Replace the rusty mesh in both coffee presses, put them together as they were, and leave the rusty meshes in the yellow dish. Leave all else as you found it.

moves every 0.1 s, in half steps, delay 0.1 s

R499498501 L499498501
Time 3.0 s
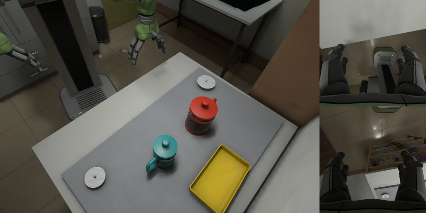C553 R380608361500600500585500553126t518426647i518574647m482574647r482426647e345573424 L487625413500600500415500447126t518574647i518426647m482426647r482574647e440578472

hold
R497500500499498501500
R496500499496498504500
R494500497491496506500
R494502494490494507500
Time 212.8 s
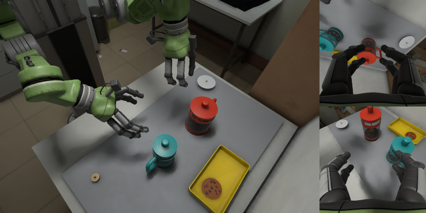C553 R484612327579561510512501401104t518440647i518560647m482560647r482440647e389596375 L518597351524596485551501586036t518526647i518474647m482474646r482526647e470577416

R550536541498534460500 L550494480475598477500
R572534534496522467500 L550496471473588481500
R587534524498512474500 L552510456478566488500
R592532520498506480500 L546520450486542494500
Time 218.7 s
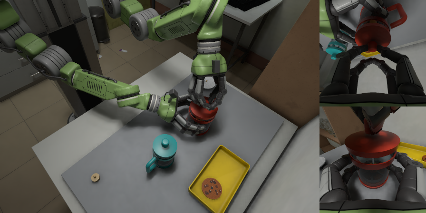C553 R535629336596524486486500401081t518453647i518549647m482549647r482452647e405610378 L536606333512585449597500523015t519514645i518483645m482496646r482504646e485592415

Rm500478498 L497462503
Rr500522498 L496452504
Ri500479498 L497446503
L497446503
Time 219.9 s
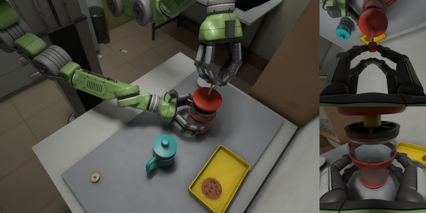C553 R535629336596524487486500401081t518452647i518549647m482549647r482452647e405610378 L536578333512585448597500523015t519514645i518483645m482496646r482504646e489573411

Ri500474498m500474498r500527497
hold
Ri500475498 L499498501
hold
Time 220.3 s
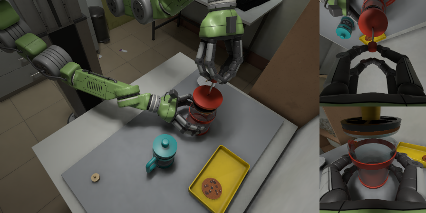C553 R535629336596525487486500401081t518452647i518549647m482549647r482452647e405610378 L536578333512585448597500523015t519514645i518483645m482496646r482504646e489573411

hold
hold
Rt500511499i500483499m500482499r500519499
Rt500503500i500495500m500495500r500505500
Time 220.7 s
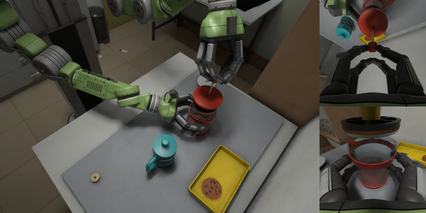C553 R535629336596525487486500401081t518452647i518549647m482549647r482452647e405610378 L536578333512585449597500523015t519514645i518483645m482496646r482504646e489573411

Rt500499500i500501500m500501500r500499500
Rt500499500i500501500m500501500r500499500
Rt500498500i500502500m500502500r500499500
Rt500498500i500502500m500502500r500498500
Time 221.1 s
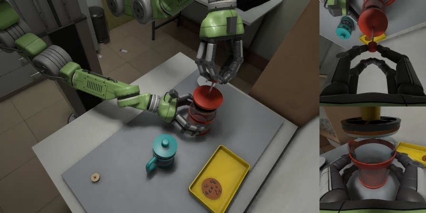C553 R535629336596525487486500401085t518450647i518551647m482551646r482450647e405610378 L536578333512585449597500523015t519514645i518483645m482496646r482504646e489573411

Rt500495500i500504500m500504500r500496500
Rt500496500i500503500m500503500
Ri500501500
hold
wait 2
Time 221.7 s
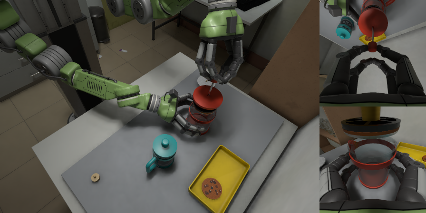C553 R535629336596524486486500401092t518446647i518554647m482554647r482446647e405610378 L536578333512585449597500523015t519514645i518483645m482496646r482504646e489573411

R486498503t500498500i500502500m500502500r500498500
R469496505
R449492508r500498500
R439492509 Lt500469482i501545469
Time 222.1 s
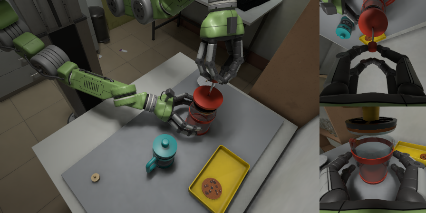C553 R529628336596525486486500401096t518444647i518556647m482556647r482445647e399611380 L537578333512585448597500523015t519514645i518483645m482496646r482504646e489573411

R448492509
R465496506
R483498503
R494498500
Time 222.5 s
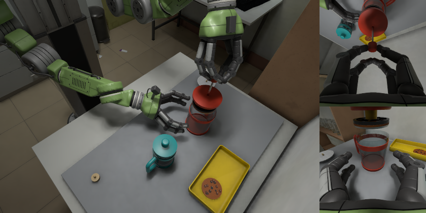C553 R521628338596525486486500401096t518444647i518556647m482556647r482444647e393612383 L536578333512585449597500523015t519514645i518483645m482496646r482504646e489573411

R499498501
hold
hold
R482496504t500504500i500497500m500497500r500502500
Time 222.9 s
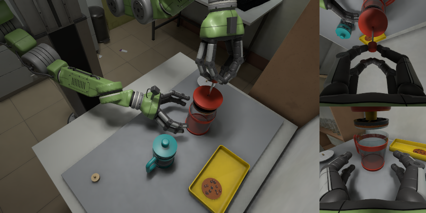C553 R521628337596525486486500401096t518444647i518556647m482556647r482444647e392612383 L536578333512585449597500523015t519514645i518483645m482496646r482504646e489573411

R463494505499498499500t500510500i500492500m500492500r500508500 L494498503
R440492507t500513500i500488500m500488500r500511500 L479496504
R421490507500498500500t500509500i500488500m500488500r500512500 L460496505
R409486507t500505500i500488500m500488500r500512500 L438496507
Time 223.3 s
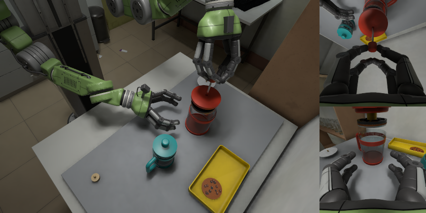C553 R509626339596524488487500401073t518456647i518545647m482545647r482454647e382613388 L532578333512585448597500523015t519514645i518483645m482496646r482504646e487574411

R408486508500496500500t500503500i500488500m500488500r500512500 L421498510
R411488508t500504500i500489500m500489500r500511500 L411500511
R416490508t500506500i500495500m500495500r500505500 L409500510
R436490506500498497500t500510500i500496500m500496500r500504500 L412502510
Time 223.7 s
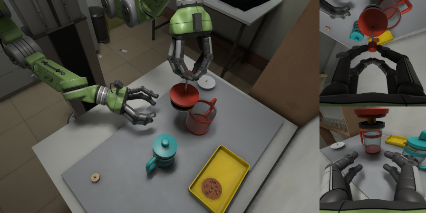C553 R491624340596525489489500401058t518460647i518534647m482534647r482466647e372613394 L516578335513585448597500523015t519514645i518483645m482496646r482504646e479578413

R457492505t500509498i500487497m500487497r500514497 L418512510
R479498504t500501500i500498500m500498500r500502500 L438538507
R493500501t500503500i500497500m500497500r500503500 L462564506
Rt500501501i500505501m500505501r500495501 L484576504
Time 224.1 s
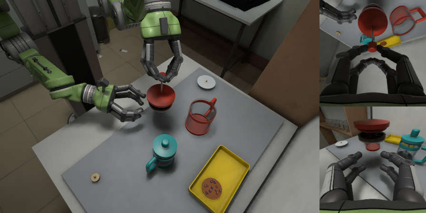C553 R483623341597524490490500401044t518467646i518527646m482527646r482473646e366612400 L501584336513585448597500523015t519514645i518483645m482496646r482504646e469584416

L496574501
L500570503
L499562504
L497548503
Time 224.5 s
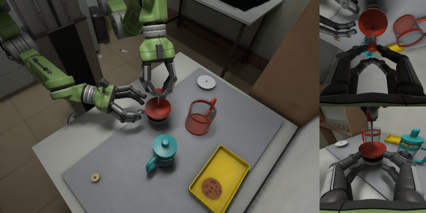C553 R483623341597524490490500401045t518469647i518530646m482530646r482470646e366612400 L500600336512585449597500523015t519514645i518483645m482496646r482504646e466596420

L497534503
L499522501
Re501498499 L500516503e503520497
L500508503
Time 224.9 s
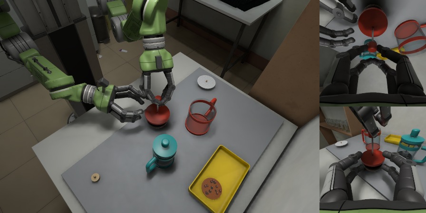C553 R483623341597523490490500401045t518469647i518530646m482531646r482469646e366612400 L500608336512585448597500523015t519514645i518483645m482496646r482504646e464601423

Lt499470482i501545469
L499498501i501545469
Li501545469
Li501545469
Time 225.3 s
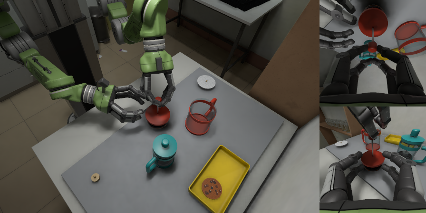C553 R483623341597524490490500401045t518469647i518530646m482531646r482469646e366612400 L500608336512585449597500523015t518514645i518484645m482496646r482504646e465603422

hold
R503500503
R514500500 L500498503
R527500499
